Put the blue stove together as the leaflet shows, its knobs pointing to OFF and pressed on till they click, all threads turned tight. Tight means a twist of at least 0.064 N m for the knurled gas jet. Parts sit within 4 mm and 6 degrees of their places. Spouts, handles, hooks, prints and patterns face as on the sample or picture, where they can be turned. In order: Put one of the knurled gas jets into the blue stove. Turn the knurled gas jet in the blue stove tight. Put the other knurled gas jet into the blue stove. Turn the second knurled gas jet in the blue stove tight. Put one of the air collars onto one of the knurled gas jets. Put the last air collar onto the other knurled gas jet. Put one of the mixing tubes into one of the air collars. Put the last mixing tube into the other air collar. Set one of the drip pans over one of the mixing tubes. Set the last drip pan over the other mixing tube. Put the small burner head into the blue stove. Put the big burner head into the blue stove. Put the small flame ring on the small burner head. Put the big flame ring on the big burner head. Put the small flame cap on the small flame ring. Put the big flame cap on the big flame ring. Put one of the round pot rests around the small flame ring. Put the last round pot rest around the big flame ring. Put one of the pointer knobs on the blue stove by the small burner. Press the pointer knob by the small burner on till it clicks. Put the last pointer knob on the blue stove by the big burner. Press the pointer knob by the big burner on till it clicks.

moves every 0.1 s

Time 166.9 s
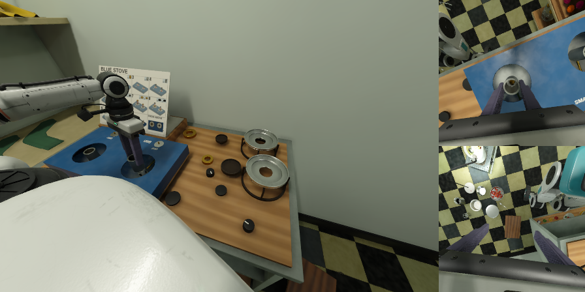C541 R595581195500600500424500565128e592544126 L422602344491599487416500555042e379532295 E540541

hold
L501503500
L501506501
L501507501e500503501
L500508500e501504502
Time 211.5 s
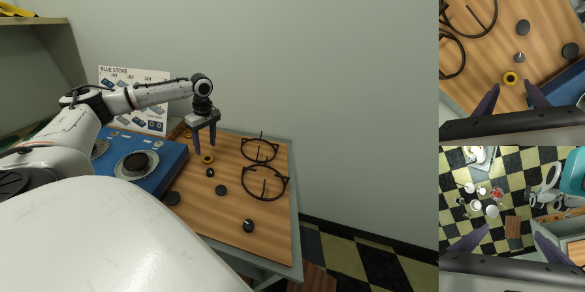C541 R595580195500600500424500565128e592544126 L486610366499600499426499433069e418545334 E540541

L502525501
L500515500
L499508500
L499504500
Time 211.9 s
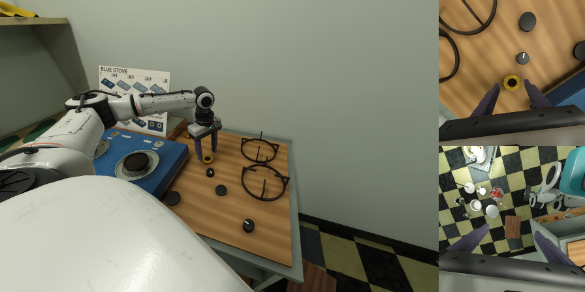C541 R595581195500600500424500565128e592544126 L487618367500600500426500433069e419547334 E540541

hold
hold
hold
L500506500
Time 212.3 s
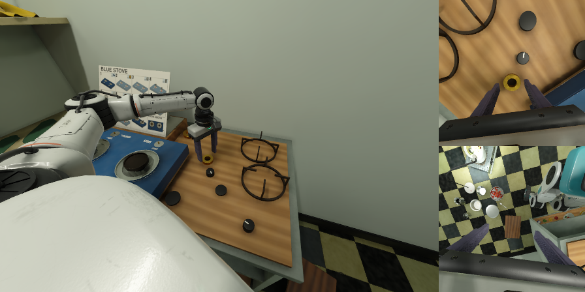C541 R595581195500600500424500565128e592544126 L487619367500600500426500433069e419547334 E540541

L500512499
L500514499
L500513499
L500508500
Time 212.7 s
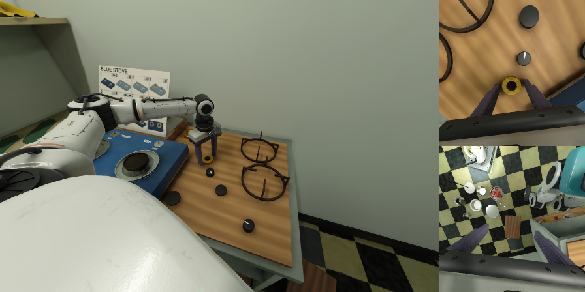C541 R595580195500600500424500565128e592544126 L486625366500600500425500433069e419549334 E540541

hold
hold
L500499500500500500460
L500499500500500500460
L500500500500500500460
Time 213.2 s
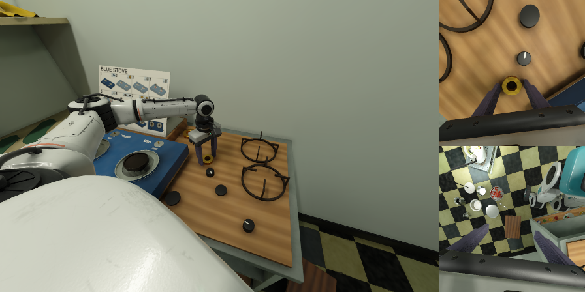C541 R595580195500600500424500565128e592544126 L486625366500600500425500433055e419549334 E540541

L500500500500500500460
L500500500500500500490
L500500500500500500490
L500500500500500500490
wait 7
L500494500
L500485500
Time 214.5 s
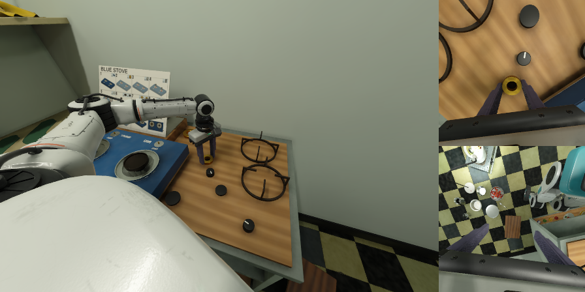C541 R595580195500600500424500565128e592544126 L486624366500600500425500433052e419549334 E540541

L500471500
L498460499
L492455499
L482456500
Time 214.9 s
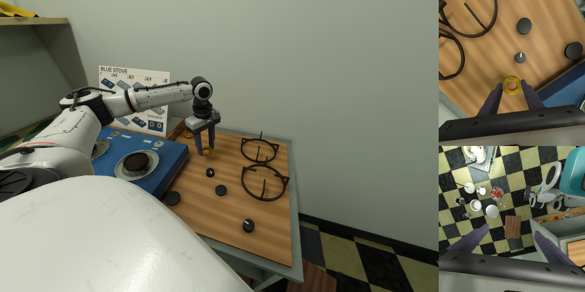C541 R595581195500600500424500565128e592544126 L485608366500600500426500433052e417545334 E540541

L467467499
L454480498
L448489498
L447494498
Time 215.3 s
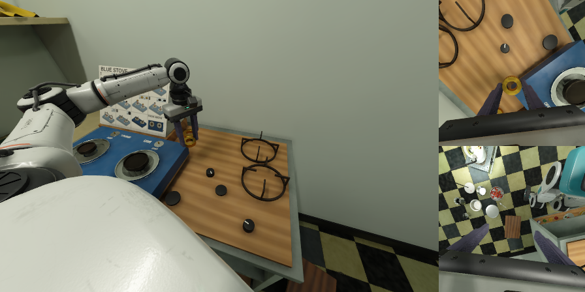C541 R595580195500600500424500565128e592544126 L466597366501600501425501433052e403540326 E540541

L447496498
L447496498
L446496499
L446497498e477495472
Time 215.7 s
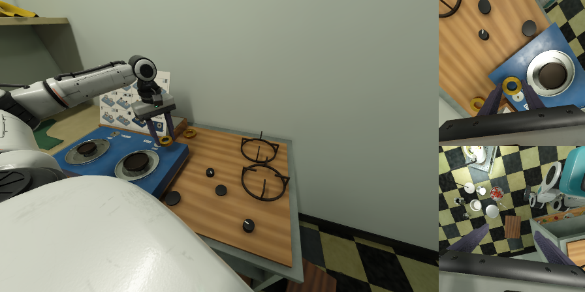C541 R595580195500600500424500565128e592544126 L442595365501600500425501433052e389537312 E540541

L446497498e480498472
L447496498
L447496498
L447496498
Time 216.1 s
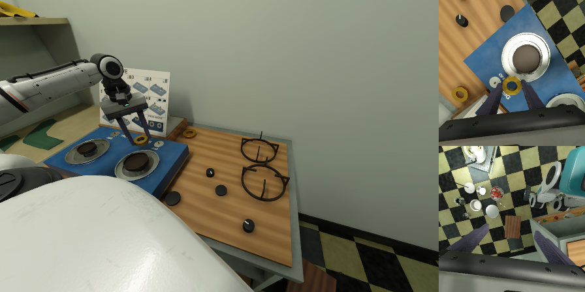C541 R595581195500600500424500565128e592544126 L418594365501600500425501433052e381535300 E540541

L446496498
L446497498
L447497499
L447497499
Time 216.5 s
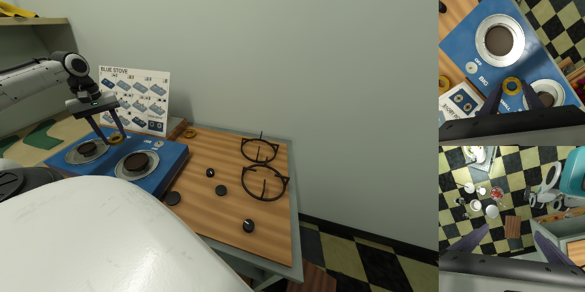C541 R595581195500600500424500565128e592544126 L394593364501600500425501433052e377534291 E540541

L447497498e497502492
L447498498
L451502499
L458505499500500501500
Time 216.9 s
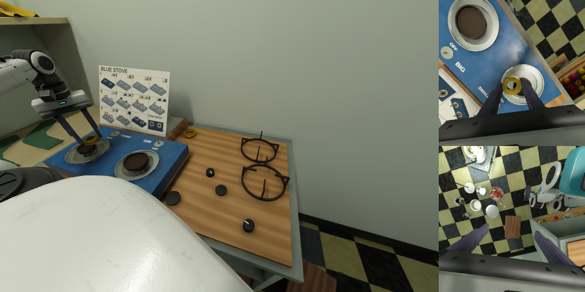C541 R595580195500600500424500565128e592544126 L371592363501600500426501433052e377534289 E540541

L471507499
L485509500
L495508500
L500505501
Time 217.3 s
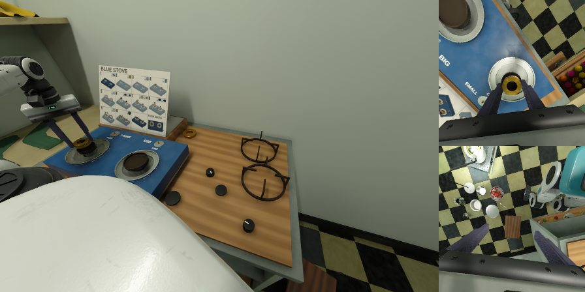C541 R595580195500600500424500565128e592544126 L362596363500600500425500433052e377534290 E540541

hold
hold
hold
hold
L500502500
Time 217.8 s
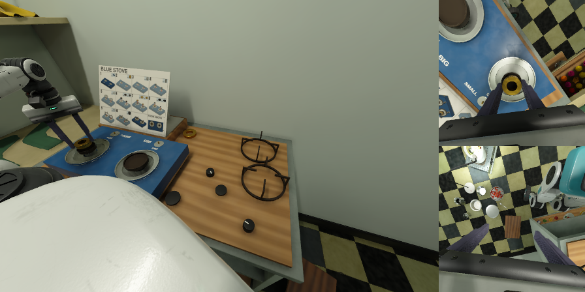C541 R595580195500600500424500565128e592544126 L362596363500600500425500433052e377534290 E540541

L501505500
L501506500
L500505500
L500505499
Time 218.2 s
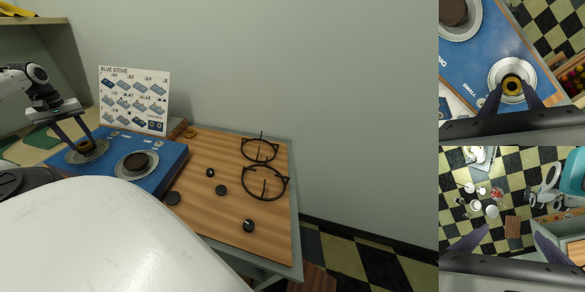C541 R595580195500600500424500565128e592544126 L363599363500600500425500433052e377534289 E540541

L499505499
L499503500
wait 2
L500501500500500500510
L500501500500500500509
hold
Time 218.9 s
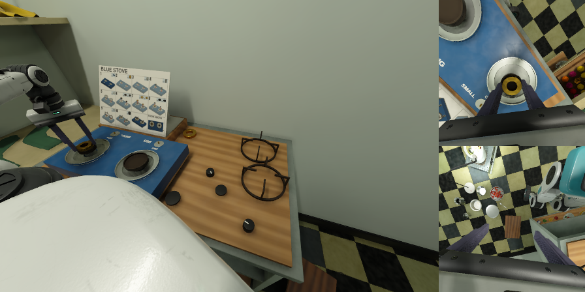C541 R595580195500600500424500565128e592544126 L362600363500600500426500433052e377535289 E540541

hold
L500500500
hold
L501496500
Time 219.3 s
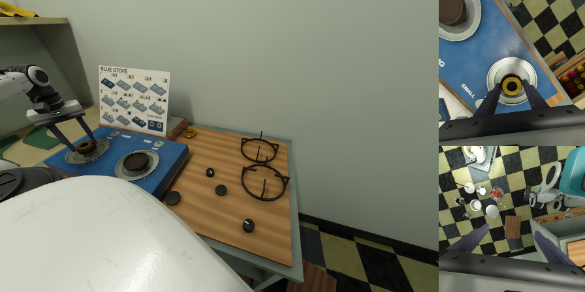C541 R595580195500600500424500565128e592544126 L363600363500600500426500433061e377535289 E540541

L503491500
L511487502500499501500
L525485504501498501500
L538487505502498502500
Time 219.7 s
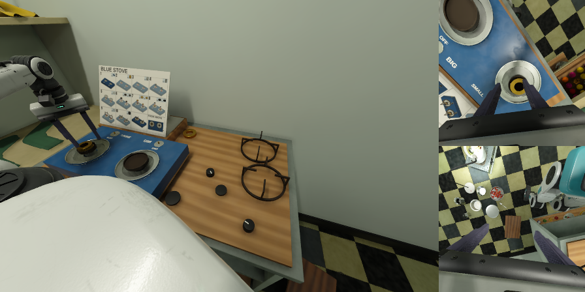C541 R595580195500600500424500565128e592544126 L371594364498600501427500432061e377534289 E540541

L545492506503497502500
L549496507503497502530
L550500508502497502500
L550502508502497502500e505504515
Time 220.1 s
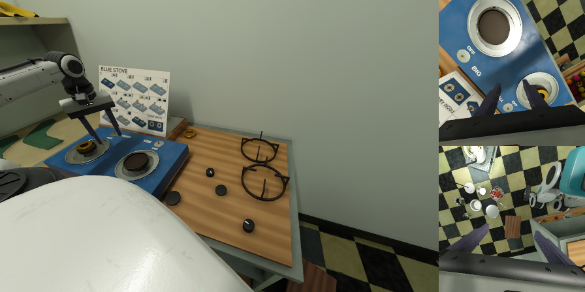C541 R595580195500600500424500565128e592544126 L392593367494600505430499429063e377533291 E540541

L550502507502497502500e506504516
L550502508503497502500e509502521
L550503509502496502500e512504526
L549503512502496502500
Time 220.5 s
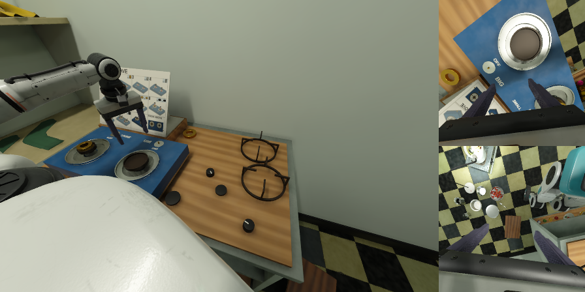C541 R595580195500600500424500565128e592544126 L412594370490599508433499425091e381535300 E540541

L548502516503497502500
L546502520503497503500
L544502525502497503500
L541503530502497502500
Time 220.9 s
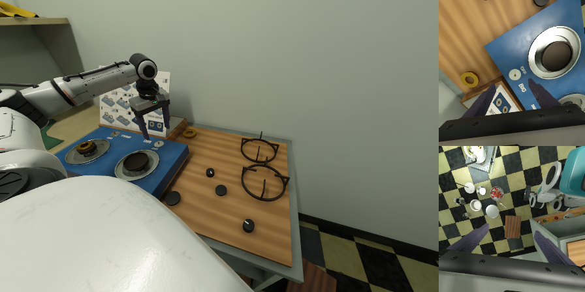C541 R595581195500600500424500565128e592544126 L435595381485598511438499422091e393538316 E540541

L536503535503497503500
L531502539503497503500
L527502543503497503500
L523503546503497503500e546502526
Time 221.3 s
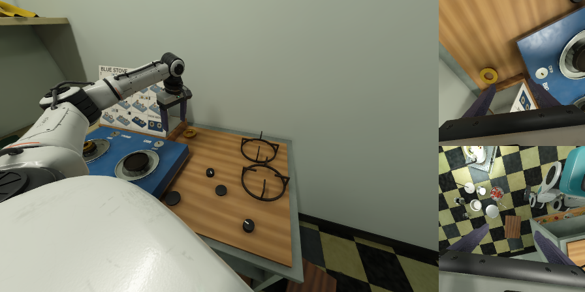C541 R595581195500600500424500565128e592544126 L449597398479597513442499418091e412542331 E540541

L520505547503498502500e548498523
L517510546503498502500
L515520542503498502500
L510530530503499502500
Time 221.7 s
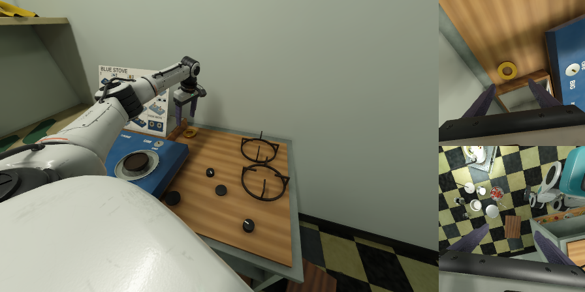C541 R595580195500600500424500565128e592544126 L457603417476596515445499416091e436542340 E540541

L503538514
L499534505
L498523502
L499513501
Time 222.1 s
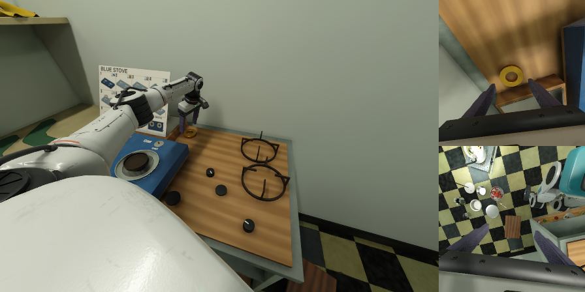C541 R595580195500600500424500565128e592544126 L457616419475596516445500416091e441548340 E540541

L499508500500500500500
L500504500
hold
hold
hold
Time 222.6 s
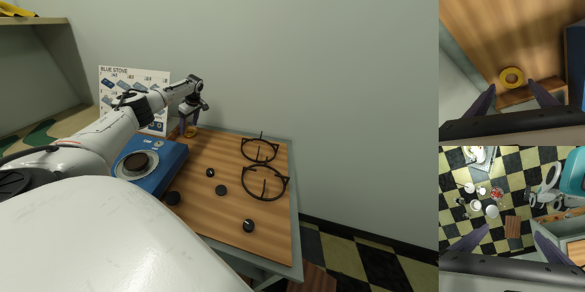C541 R595580195500600500424500565128e592544126 L457618419475596516445500416091e442549340 E540541

L499506500
L499512500
L499515500
L500513499
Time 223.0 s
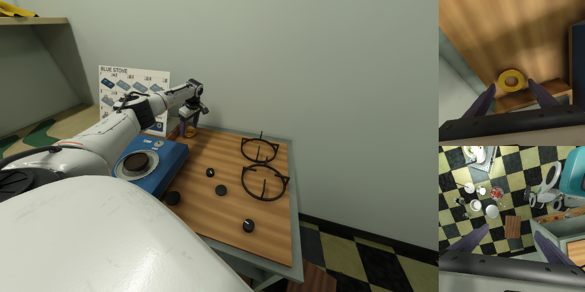C541 R595580195500600500424500565128e592544126 L457623419475596516445500416091e442551340 E540541

L500507499
L500502500
hold
L501500500500500500460
L500500500500500500460
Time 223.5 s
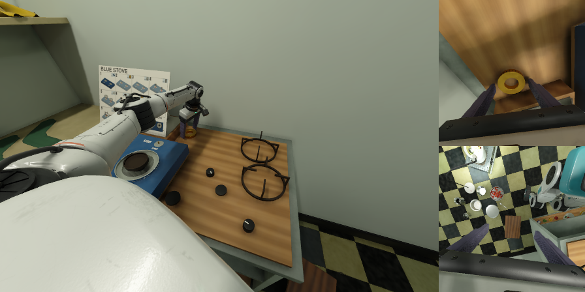C541 R595580195500600500424500565128e592544126 L457624419475596516445500416091e442551340 E540541

L500500500500500500460
hold
L500500500500500500460
L500500500500500500490
L500500500500500500490
L500500500500500500490
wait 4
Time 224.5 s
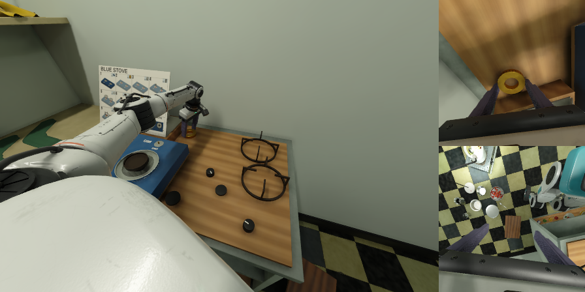C541 R595580195500600500424500565128e592544126 L457624419475596516445500416073e442551340 E540541

L500494500
L500487500
L500474500
L500464497
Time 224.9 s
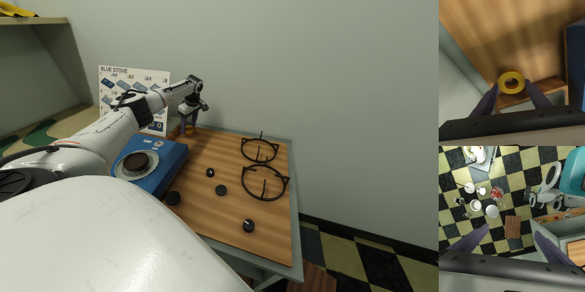C541 R595580195500600500424500565128e592544126 L457616418475596516445500416073e441549340 E540541

L496462486e474485497
L492466473e460487493
L488475462e453490488
L487483456
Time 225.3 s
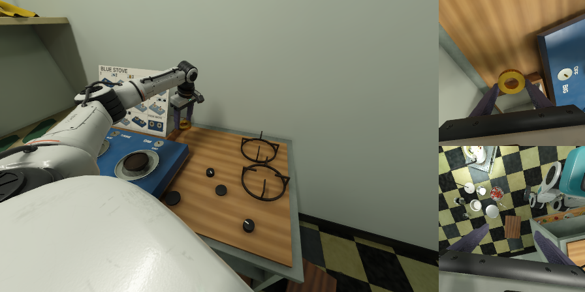C541 R595580195500600500424500565128e592543126 L453602406475595517445501417073e425543337 E540541

L486488453
L485490452
L483491453
L481492454
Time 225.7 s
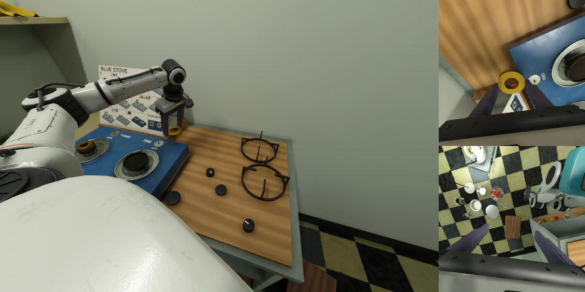C541 R595580195500600500424500565128e592544126 L446597385475595517445501417073e406541328 E540541

L479492454
L478491455
L476491456
L474492457
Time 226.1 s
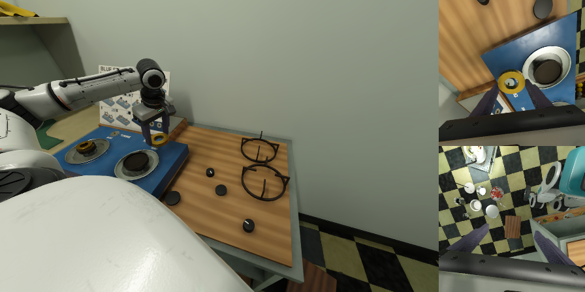C541 R595580195500600500424500565128e592544126 L435594366475595517445501417073e391537315 E540541

L472492459
L471493460
L474497463e478494459
L478501468e483498463
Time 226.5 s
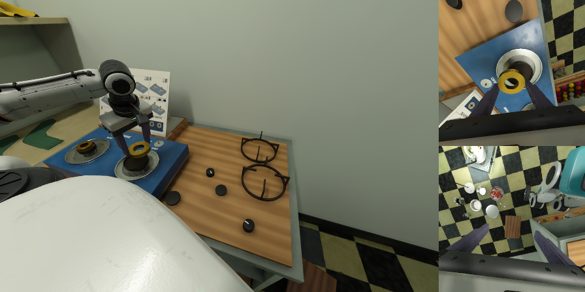C541 R595580195500600500424500565128e592544126 L423592349475595517445501416073e380534297 E540541

L485506480
L492508490
L497507496
L500505500
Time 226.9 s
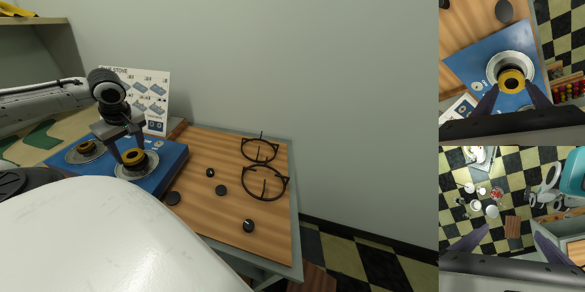C541 R595580195500600500424500565128e592544126 L420595345475596516445500416073e377533289 E540541

hold
L500500500
hold
hold
L501502500
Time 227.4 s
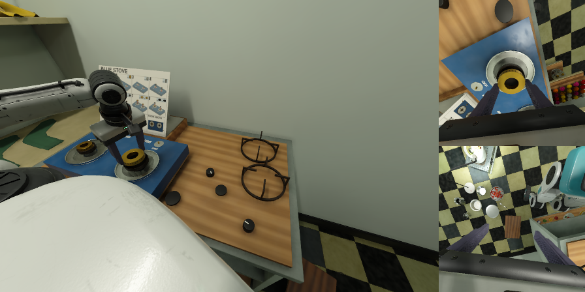C541 R595580195500600500424500565128e592544126 L420595345475596516445500416073e377533289 E540541

L501505500
L501506500
L500506500
L500506500
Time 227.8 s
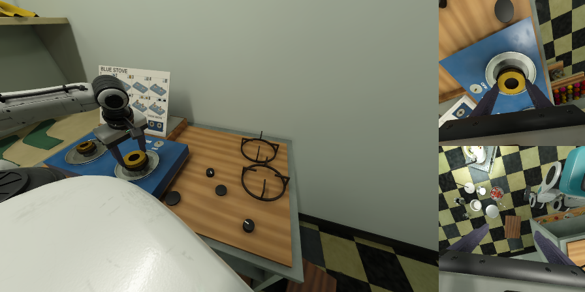C541 R595580195500600500424500565128e592544126 L420598345475596516445500416073e377533289 E540541

L500505499
hold
L500500500
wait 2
L500501500500500500510
hold
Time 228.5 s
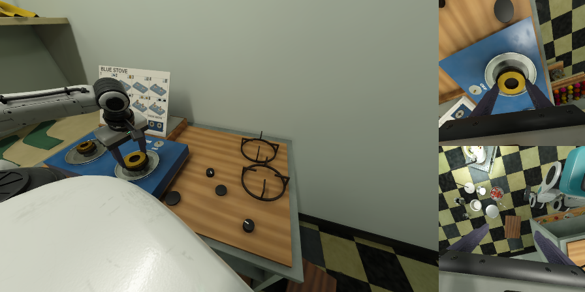C541 R595580195500600500424500565128e592544126 L420599345475596516445500416073e377532289 E540541

hold
hold
L500497500
L500491500
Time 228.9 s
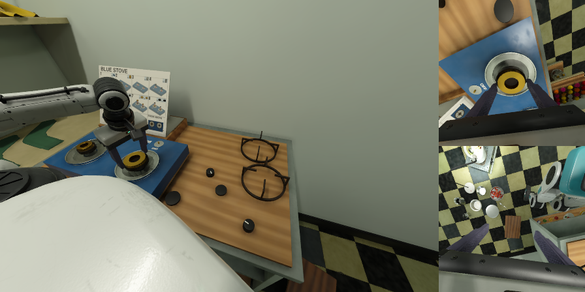C541 R595580195500600500424500565128e592544126 L420598345475596516445500416083e377532289 E540541

L505484499500501499500
L515479496499501498500
L529483494498502498500
L543496492497504497500
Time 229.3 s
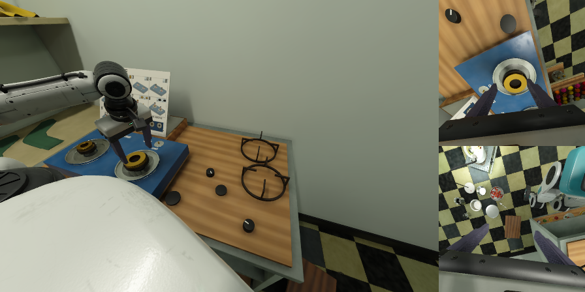C541 R595580195500600500424500565128e592544126 L430591343478597515443500418083e378533294 E540541

L549507490497505496478
L550512489497505496500
L550515488497505495500
L549516489497504495500
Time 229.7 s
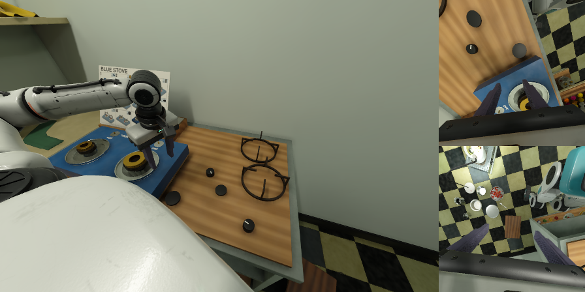C541 R595580195500600500424500565128e592544126 L452597337486598512437500423061e387536310 E540541

L548516489496504496500
L549516490496505495500
L549517490496505495500
L549516489497504496500e536509529
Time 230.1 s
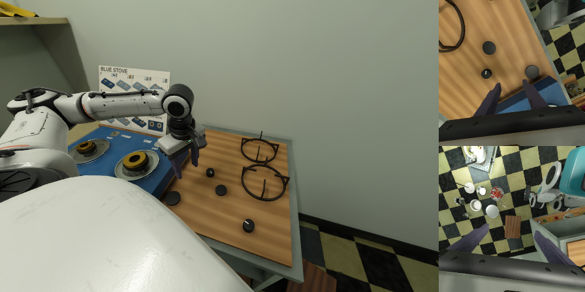C541 R595580195500600500424500565128e592544126 L474604332492599506432499427061e402541325 E540541

L549517489497504496500
L548517489497505495500
L544519489496505496500
L539520491497504496500
